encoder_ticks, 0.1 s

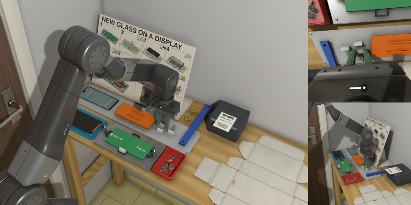R joints 40 49 74 0 57 -8, 458 -414 21, 0 0 -100, 52 86 0, 23. Torso joints 441. Camera -493 -339 1051, 72 -3 -69, -2 -100 2
2498,2611,2885,2049,2695,1952,23,441

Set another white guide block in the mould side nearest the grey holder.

2497,2593,2898,2051,2689,1951,0,441
